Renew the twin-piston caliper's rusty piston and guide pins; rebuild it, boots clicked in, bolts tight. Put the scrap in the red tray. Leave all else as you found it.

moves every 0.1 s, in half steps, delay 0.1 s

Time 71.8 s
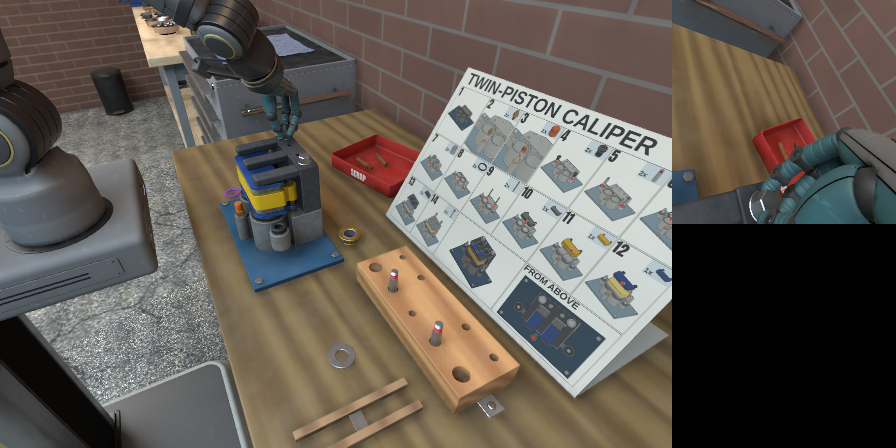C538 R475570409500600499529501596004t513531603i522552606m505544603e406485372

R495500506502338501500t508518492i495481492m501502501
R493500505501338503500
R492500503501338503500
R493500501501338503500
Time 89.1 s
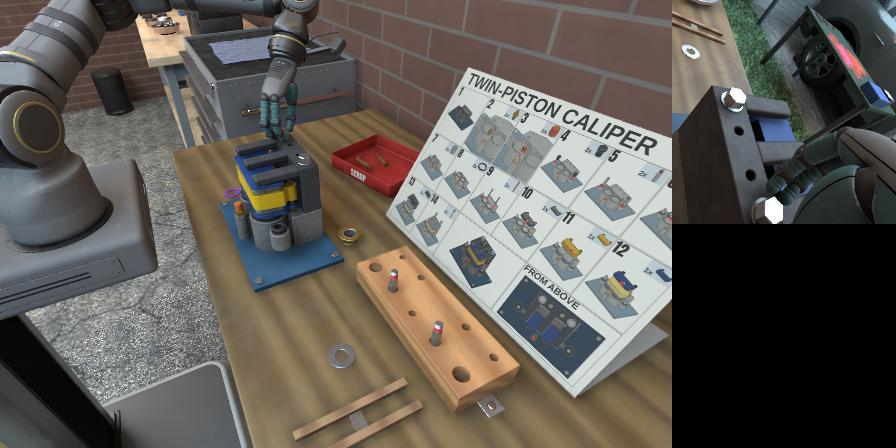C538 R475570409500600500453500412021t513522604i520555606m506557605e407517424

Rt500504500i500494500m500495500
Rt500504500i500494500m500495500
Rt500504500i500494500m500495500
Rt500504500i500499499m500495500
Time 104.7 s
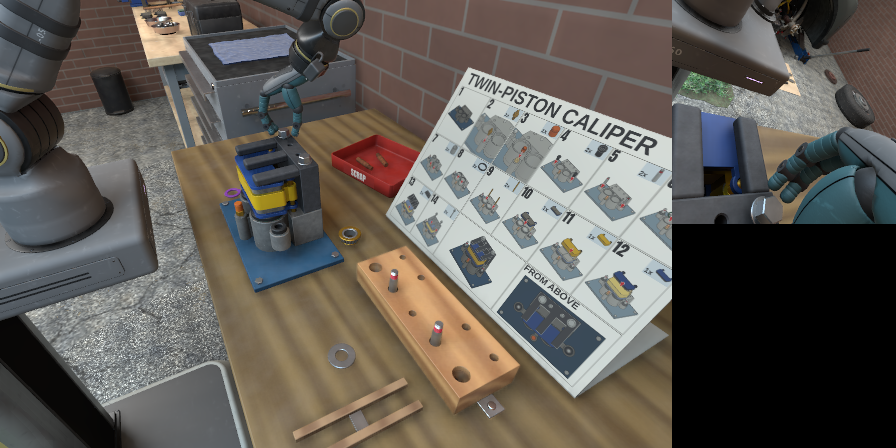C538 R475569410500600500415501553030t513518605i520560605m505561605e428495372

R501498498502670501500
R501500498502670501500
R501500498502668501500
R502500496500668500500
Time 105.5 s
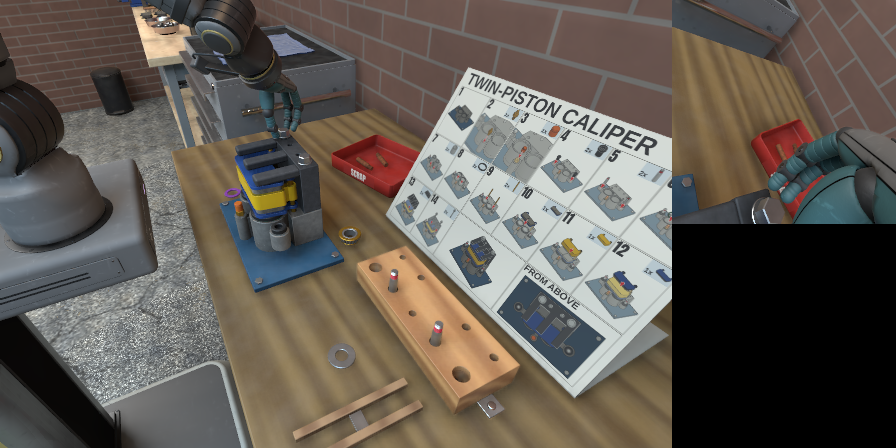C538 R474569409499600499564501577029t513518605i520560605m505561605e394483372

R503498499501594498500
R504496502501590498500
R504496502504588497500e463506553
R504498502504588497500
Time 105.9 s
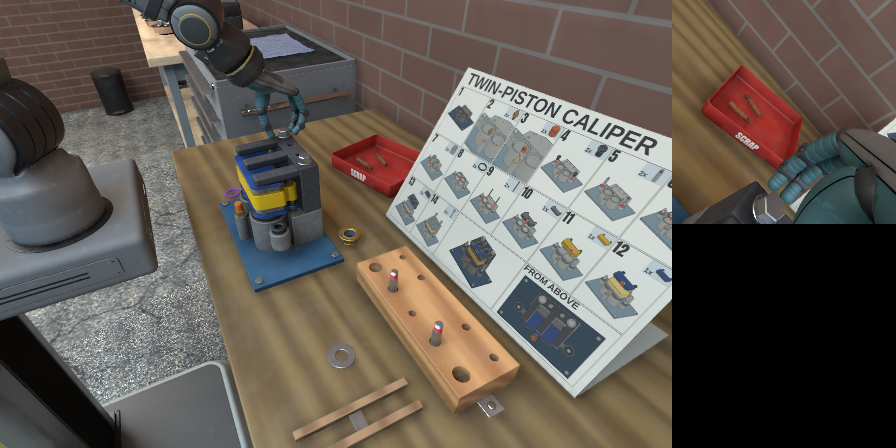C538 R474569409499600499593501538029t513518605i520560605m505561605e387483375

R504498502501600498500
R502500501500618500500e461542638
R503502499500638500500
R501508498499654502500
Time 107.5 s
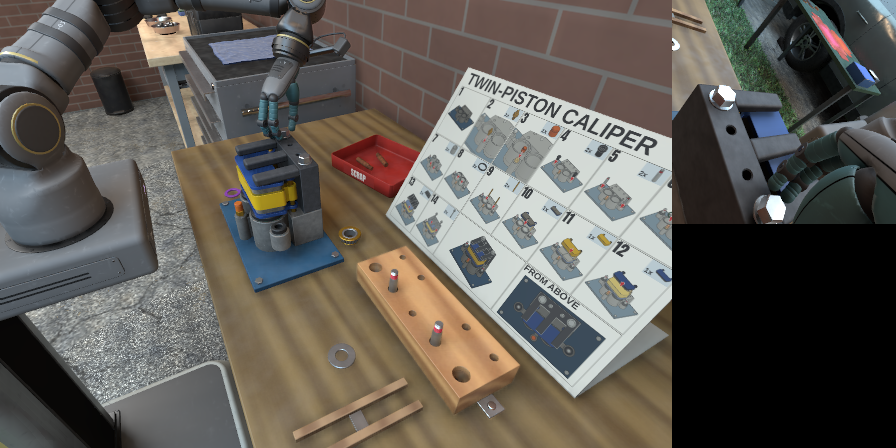C538 R475570410500600500442500418029t513518605i520560605m505561605e410517423

hold
R501498498
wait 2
R501500498500540500500
R501500498500574500500
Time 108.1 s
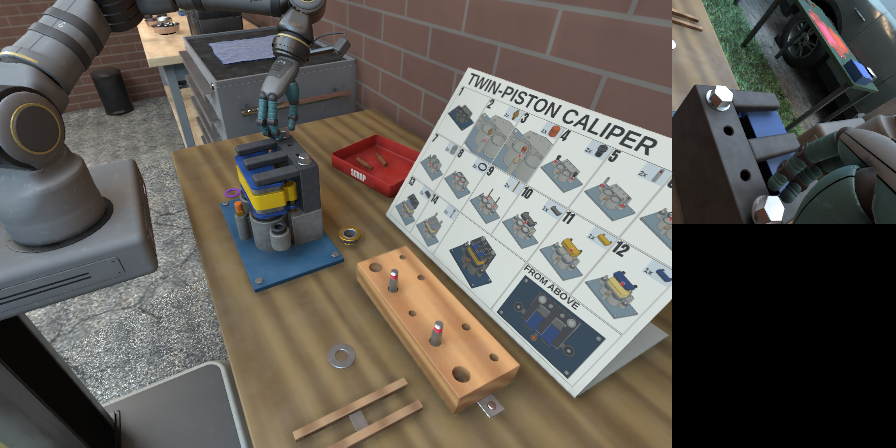C538 R475569410500600500442500419029t513518605i520560605m505561605e411518423

R502500496500576500500
R504500497502552501500
hold
R500498500
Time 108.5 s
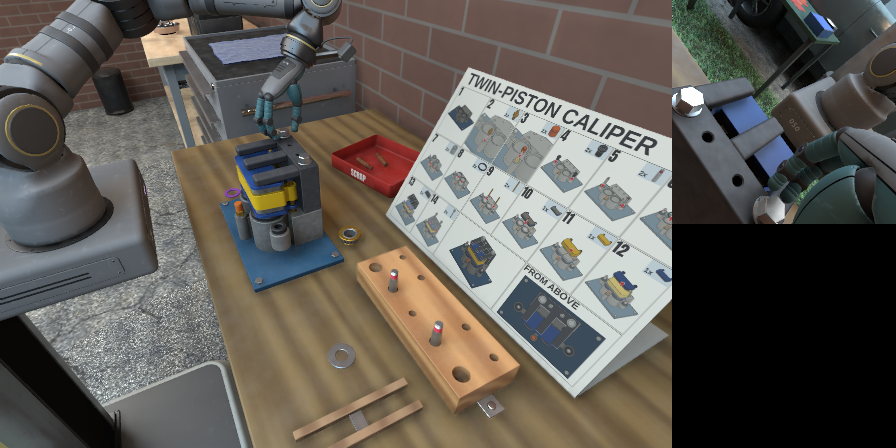C538 R475569410500600500418500443029t513518605i520560605m505561605e417520422

hold
hold
Rt500503500i500498500m500498500
Rt500506500i500495500m500495500
hold
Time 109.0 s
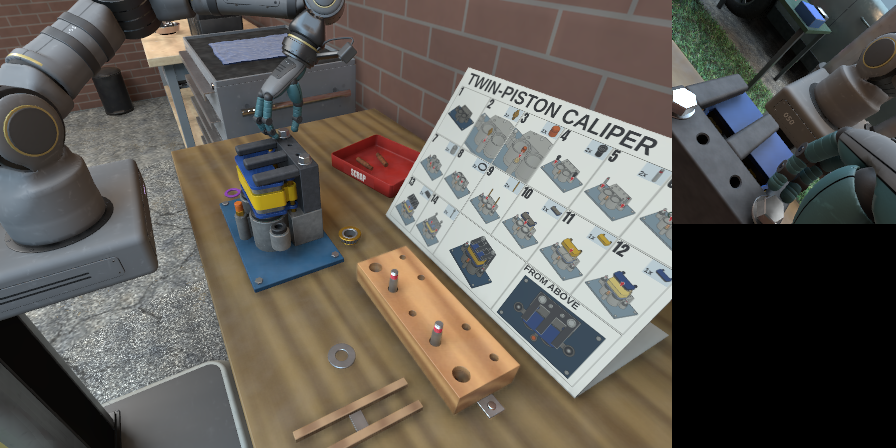C538 R475569410500600500417500445028t513519605i520559605m505560605e417520422

Rt500505500i500495500m500495500
Rt500505500i500495500m500495500
Rt500505500i500495500m500495500
Rt500505500i500495500m500495500
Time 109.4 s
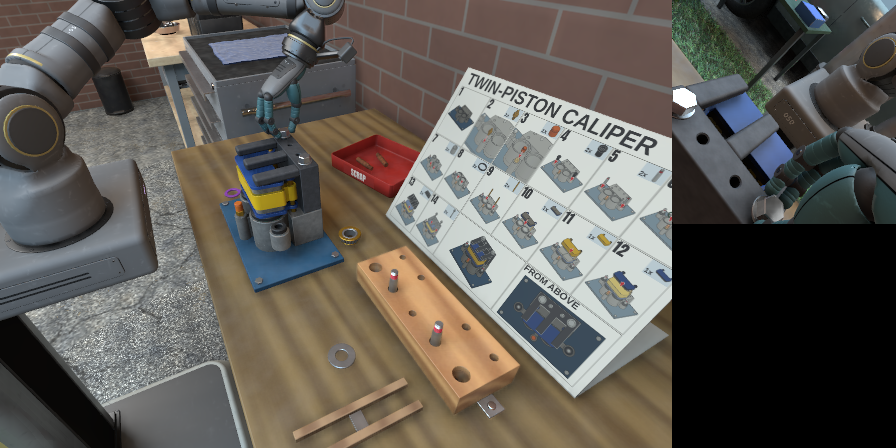C538 R475569410500600500417500444015t513526605i520553605m505554605e417520422

R501500498t500502500i500499500m500499500
Rt501507498i499497499m500497499
Rt501514495i499494498m500494497
R501500498500492500500t502518493i498491497m499492496
R501500498500452500500m499491496
R501500498500406500500t502518494i498490497m499490496e435476516
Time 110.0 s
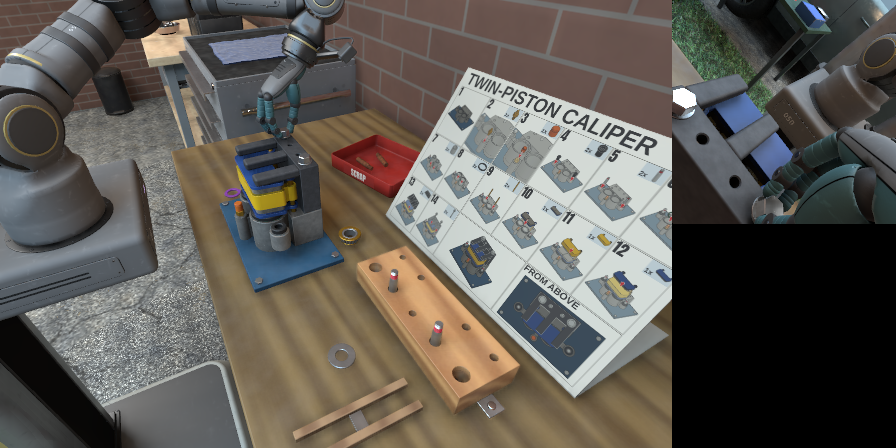C538 R475569410500600500418500443011t513528604i520552605m505553605e416520422

R501500498500364500500i499491497
R500498500498344499500t501517494
R500498500498336499500e365434490
R501498498498332499500
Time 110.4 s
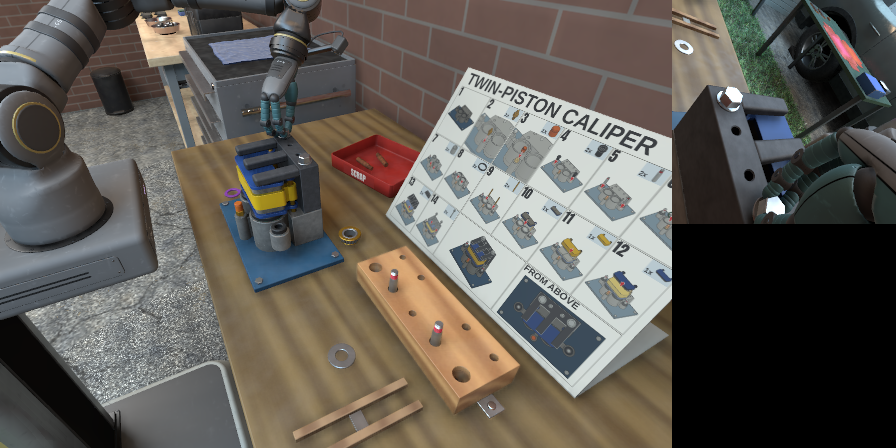C538 R475569410500600501469501405010t513529605i520550605m504553606e401513424

R501498498498332499500
R501498498498332499500
R501498498498332499500i499494498m501489495
R501498498498334499500e452394351
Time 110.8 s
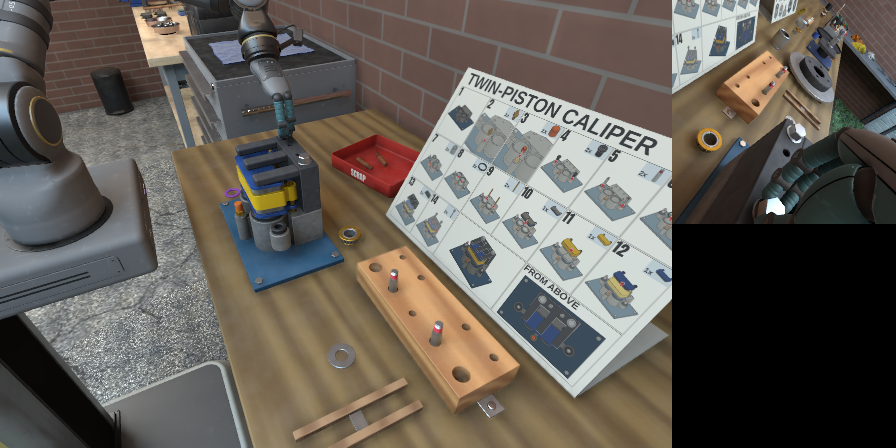C538 R475569410500600501552500415010t513528605i520549605m504553606e383500414

R501498498498340499500
R501500498500346500500t500518493m499493497
R501504498500364500500e535438340
R501506498500382500500
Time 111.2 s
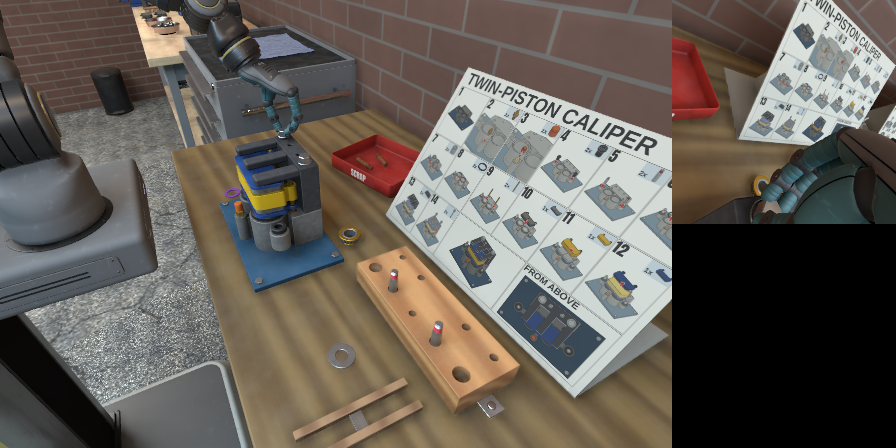C538 R475568410500600501598500482007t515529605i520548604m505550605e382486388

R502508496500400500500
R503508495498408499500t497516493m500492496
R503508495497408501500
R505506496499406502500
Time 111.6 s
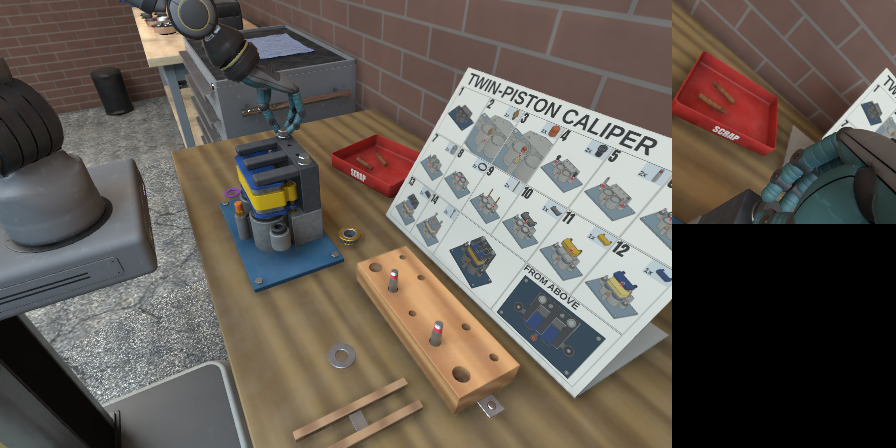C538 R474569410500600500593500536007t515530604i520548605m504551605e388483374

R506504497500402500500
R506502497503388499500t496514495
R507502499503370499500
R507502499504352500500
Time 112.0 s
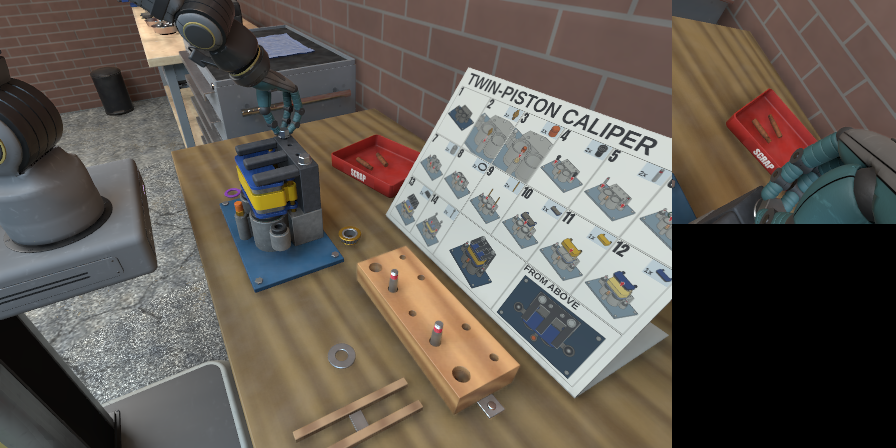C538 R474569410499600499563501578007t515531603i520549605m504552605e396483371

R507502499504340500500e630532489
R507502499504334500500
R507502499504334502500
R507502499502334501500
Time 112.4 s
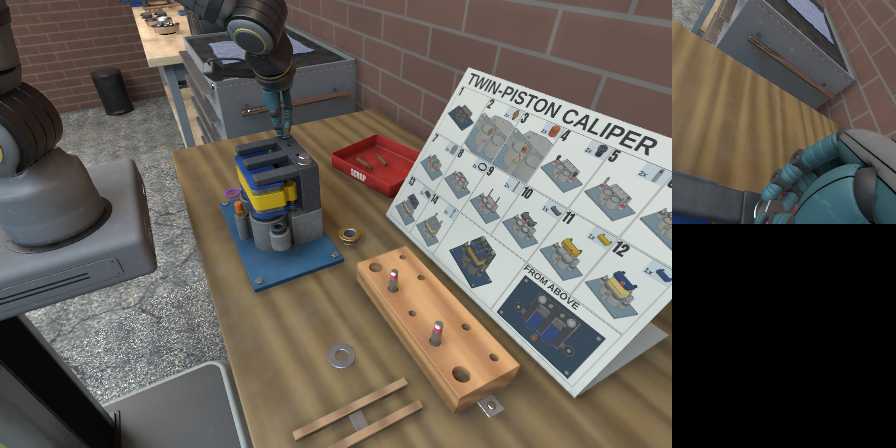C538 R474569409501600499486501599007t514529604i520547604m504551604e415488370

R506502501502334501500t496516494i499497499
R505502503502334501500
R505502503501334503500
R505502503499364502500
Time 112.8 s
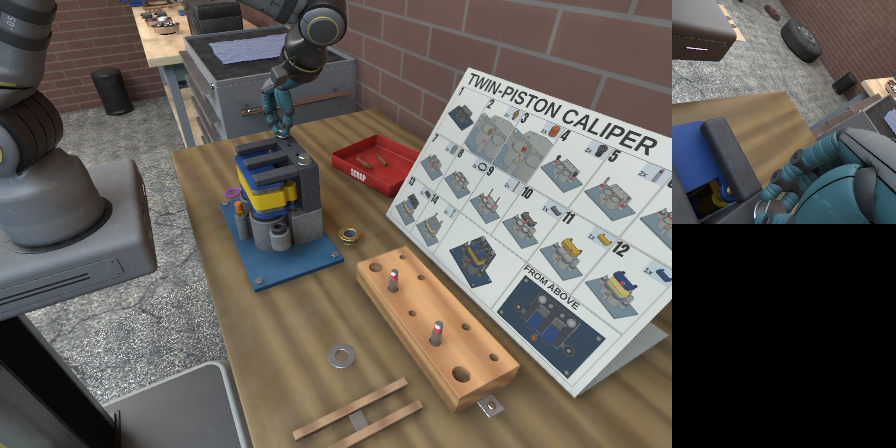C538 R474569409501600500415501553007t514529604i520548604m504551604e430497373

R503500504499410502500
R503500504
hold
hold
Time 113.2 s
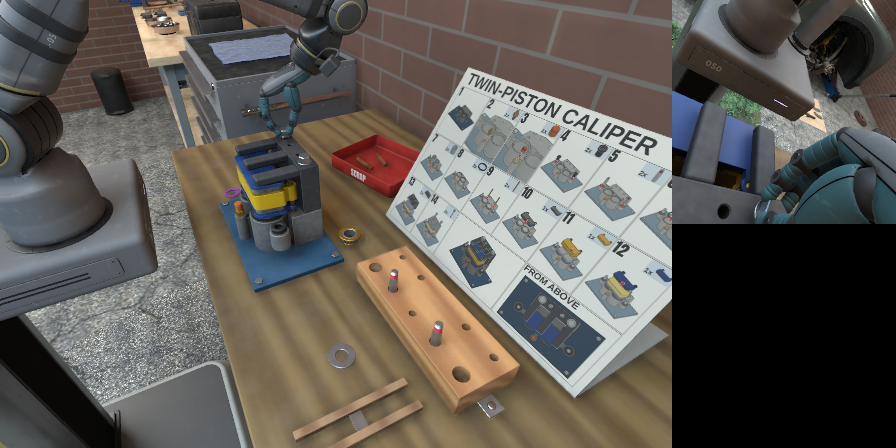C538 R475569409500600500400500507007t514529604i520548604m504551604e434501377

hold
Rt495515495
Rt497507498i500498500m500496499
Rt500499500i500501500m500500501
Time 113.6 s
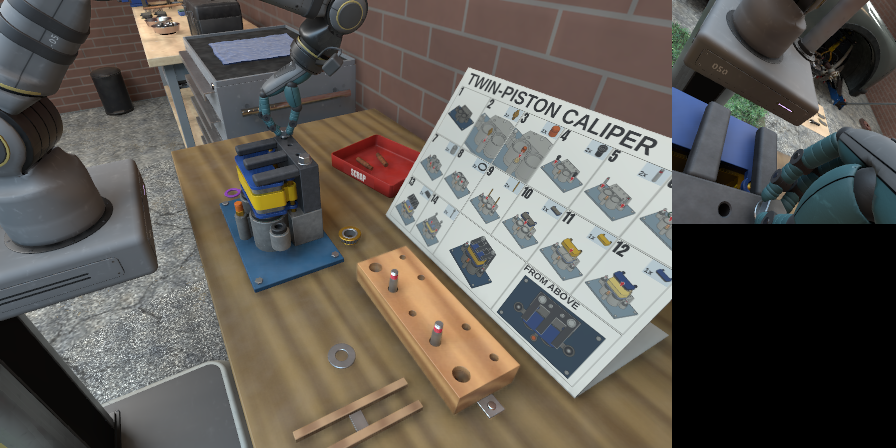C538 R475569409500600500400500506007t514529604i520548604m504551604e434501377

Rm500501500
Rt500499500i500502500m500502500
Rt499499500i500502500m500503500
Rt499498500i500503500m500505501
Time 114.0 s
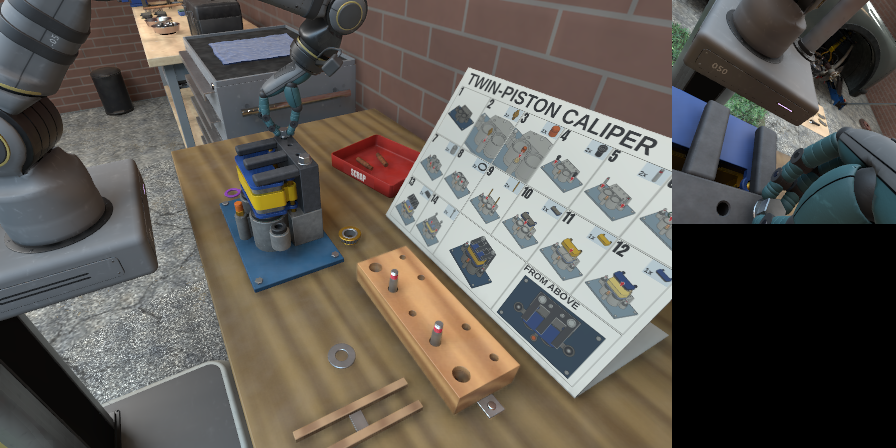C538 R475569409500600500400500505011t514526605i520550605m504551604e434501377

Rt499492499i500510500m500511501
Rt498491499i500510500m501513501
Rt499493500i500507501m501513502
R501496498t499497501m501502501
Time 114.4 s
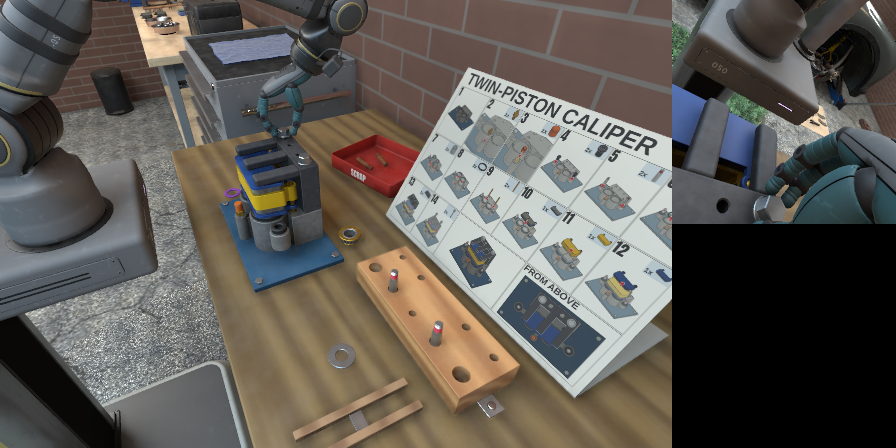C538 R475570410500600500400500506028t513520604i520559605m505561605e434501377

R501496498500530500500m500497500
R501498498500576500500t500501500m500496500
R501498498500622500500
R501498498500650500500
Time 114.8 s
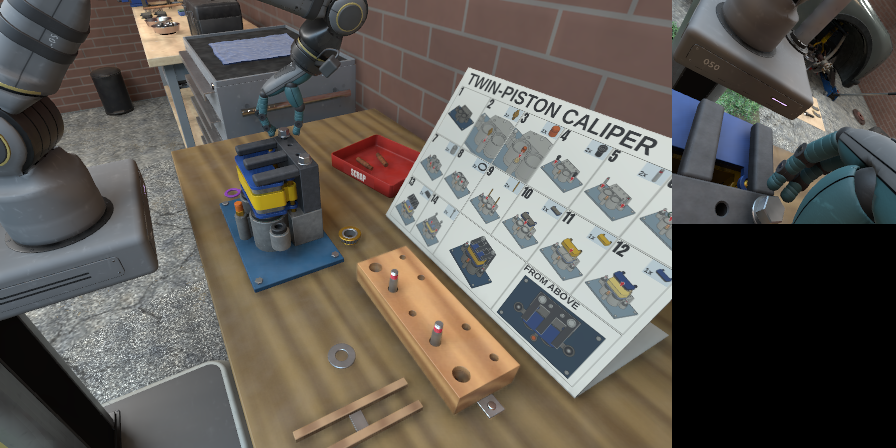C538 R475569410500600500403500524030t513518605i520560606m505561605e432499374

R500498500502662501500
R500498500502666501500
R501498498502666501500
R502498496502666501500
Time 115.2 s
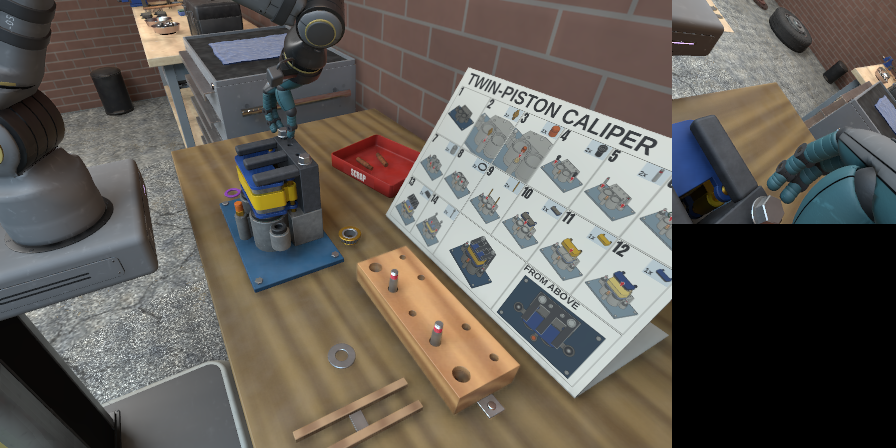C538 R475569410500600500452500588029t513519604i520560606m505560605e419490370

R502498496500666500500
R502500496500666500500
R501500498500656500500
R502500496501638498500
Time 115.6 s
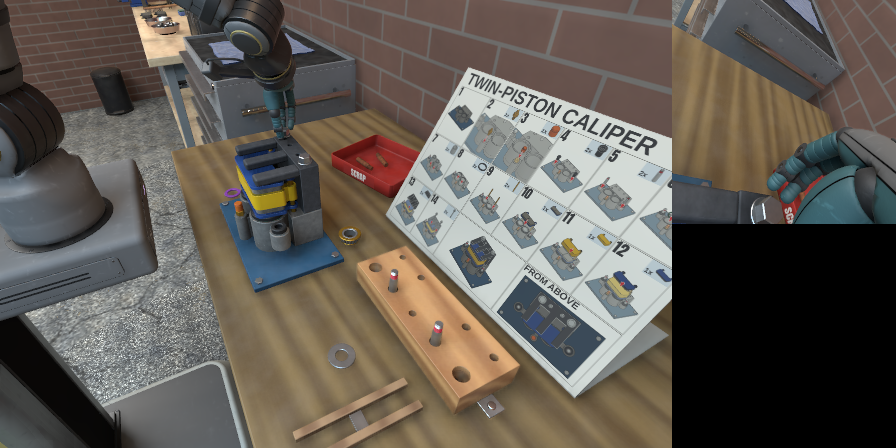C538 R475569410500600499536501593029t513519604i520560606m505560605e399484371

R501500498501622498500
R503498499501610498500e438498528
R504496502503604499500
R504496502504600497500e447510574
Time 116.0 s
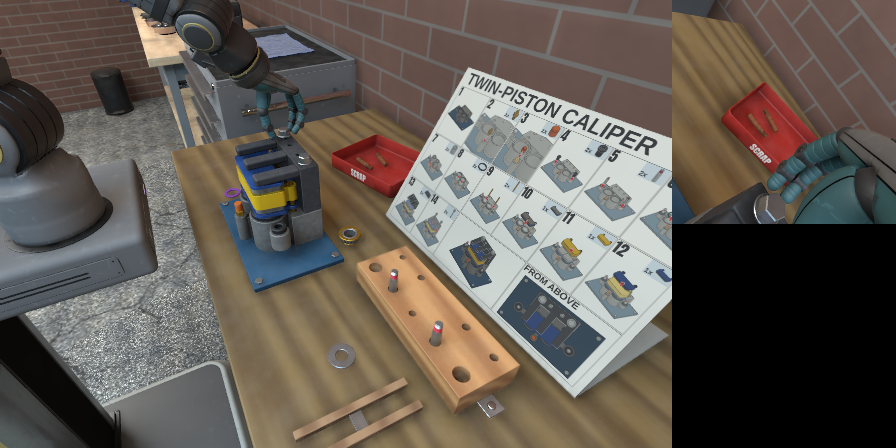C538 R474569409499600499585501552029t513519604i520560606m505560605e388483374

R504496502504600497500
R504498502501616498500e436550656
R502504501499636502500
R502510501499654502500
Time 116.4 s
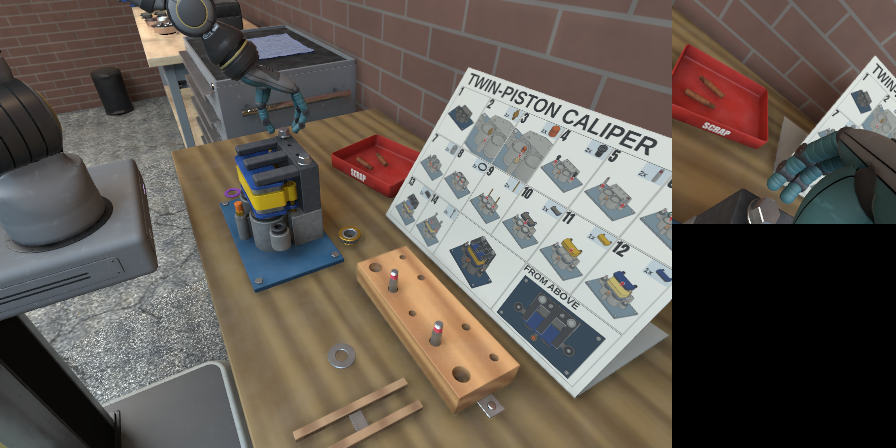C538 R475567409501600501600499501029t513519604i520560606m505560605e379488393

R500514500499664502500
R501514498499666502500
R501510498500666500500
R501508498500666500500
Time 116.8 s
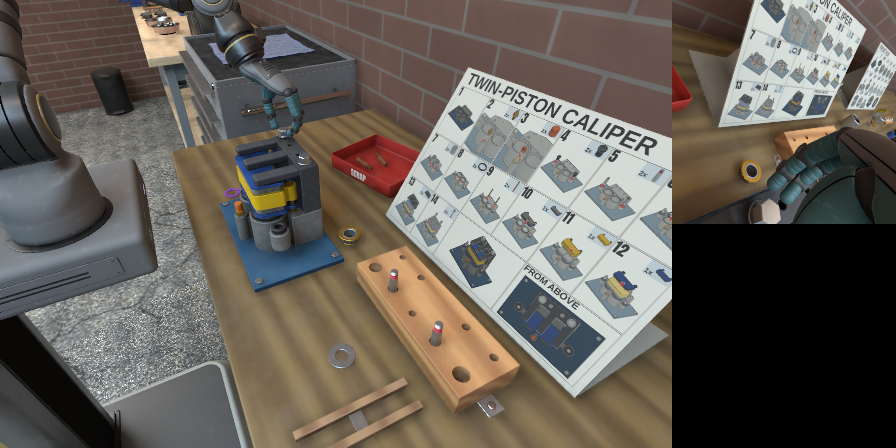C538 R475568410500600500568500426029t513519604i520560606m505560605e381507420

R499504497499666502500
R499502497501666503500
R499502497501666503500e648546501
R501500498501666503500e645522474
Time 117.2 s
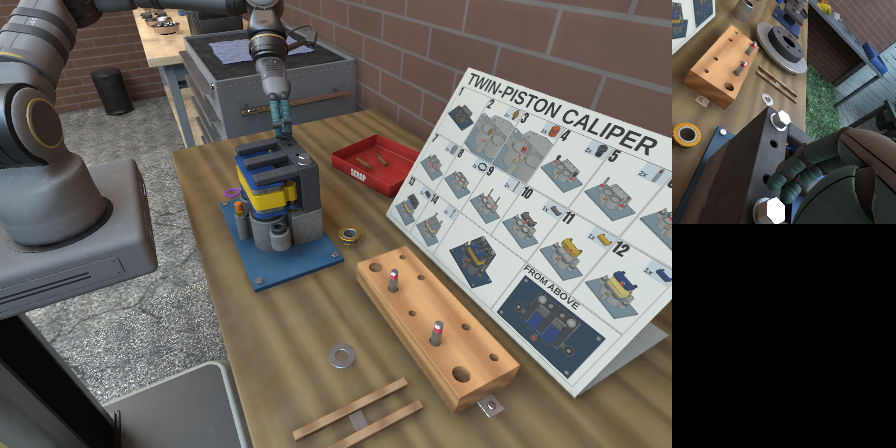C538 R475569410501600500488501401029t513519604i520560606m505560605e400520428

R501498498499658502500e629502457
R501494498499618502500
hold
R498494499502532501500
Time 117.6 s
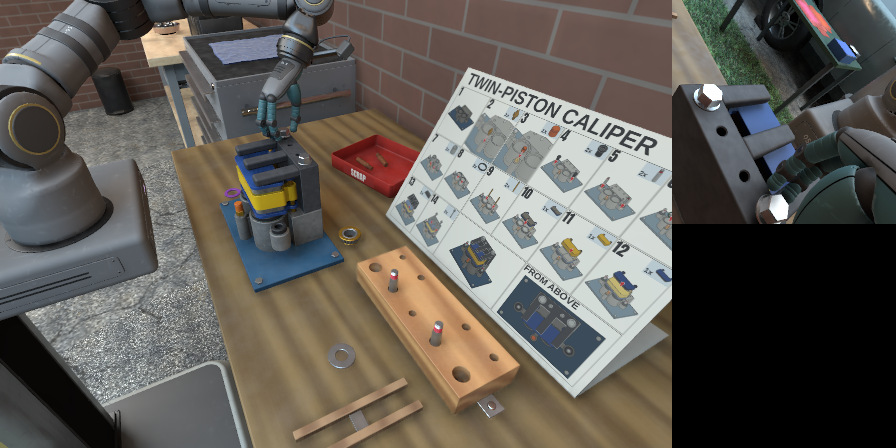C538 R475570410500600500423500437029t513519604i520560606m505560605e416520422

hold
hold
hold
R501498498t500502500i500495499m500497500
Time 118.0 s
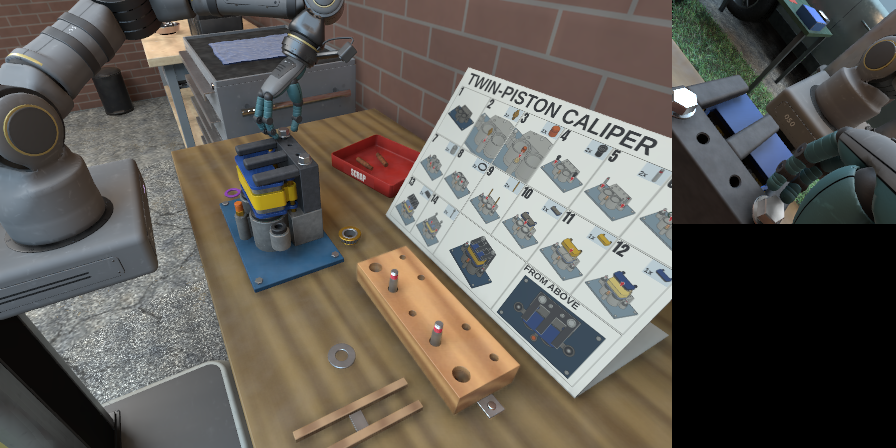C538 R475569410500600500417500444029t513519604i520560606m505560605e417520422

Rt500504500i500493499m500495500
Ri500494500m500495500
Rt500504500i500495500m500495500
Rt500504500i500496500m500495500
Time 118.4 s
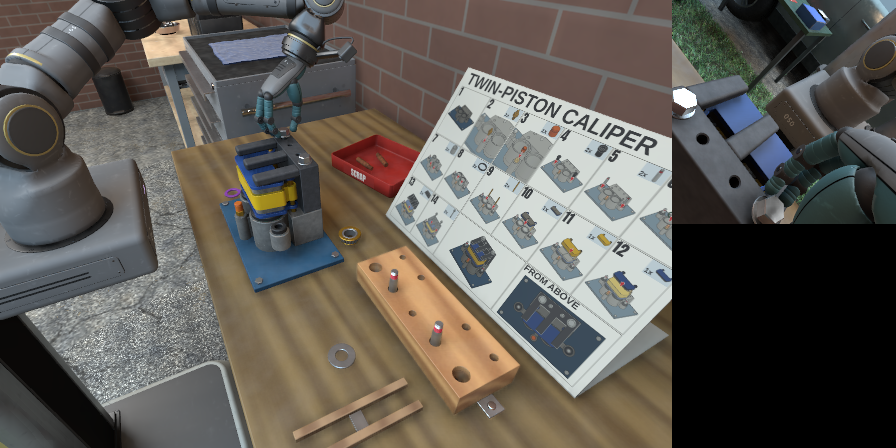C538 R475569410500600500417500444020t513522604i520554605m505556605e417520422

Rt500504500i500494500m500495500
Rt500504500i500499500m500495500
Rt500504500m500495500
Rt500501500i499497500m500499500
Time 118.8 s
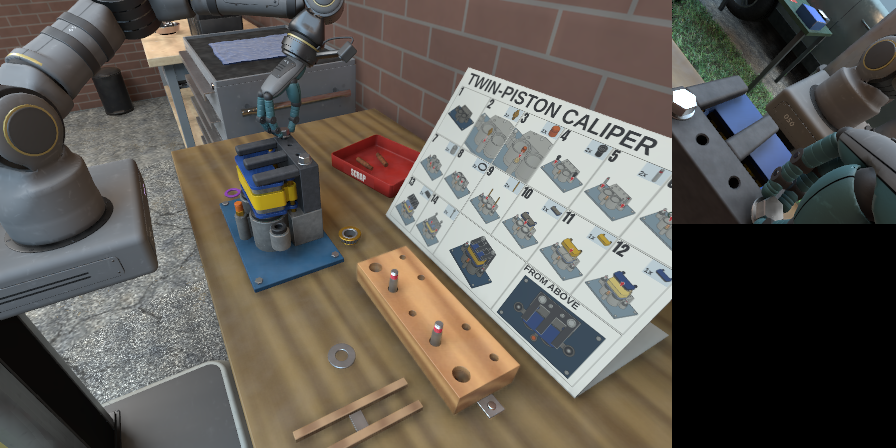C538 R475569410500600500417500444013t513525605i521551606m505552606e417520422

Rt500506498i499493498m500496498
Rt501511496i498491497m500494496
Rt501512496m500493496
R503500499500492500500t501513496i498492497m499492496
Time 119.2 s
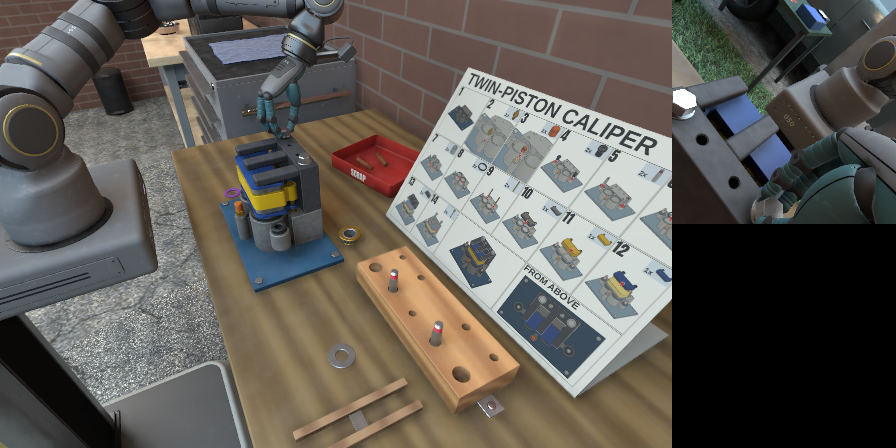C538 R475569410500600500417500444011t513527604i521550605m505552606e417520422

R503500499500450500500t501514495i498491497m499491496
R501498498500404500500t502515495i498490497e433476517
R500498500500362500500
R500498500500342500500t502515495m500490495
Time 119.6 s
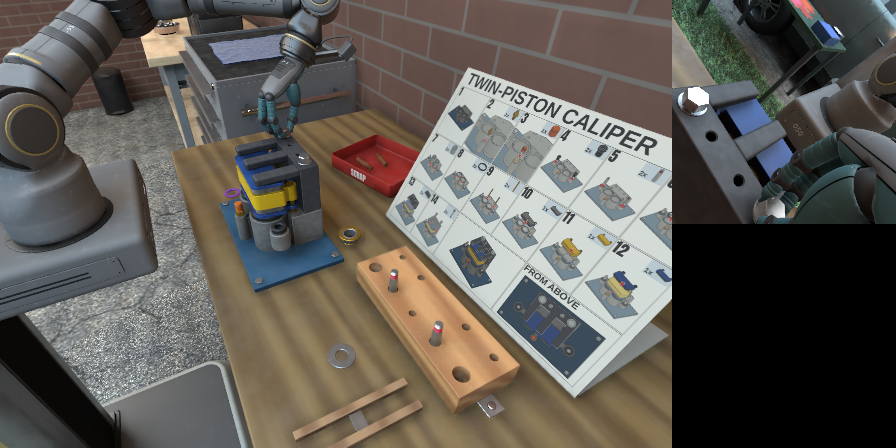C538 R475569409500600501435501424010t512528604i520549605m505552606e410518424

R500498500498334499500e363434486
R501496498498330499500
R500498500498330499500
R501498498498330499500
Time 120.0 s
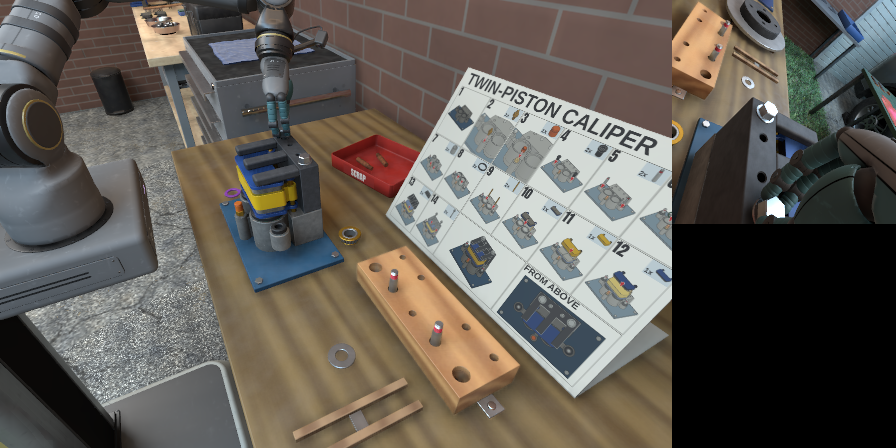C538 R475569409500600501513501401010t512528604i520549606m505551606e390507420

R500500500498330499500
R501500498498332499500
R500500500498338499500
R500504500500348500500
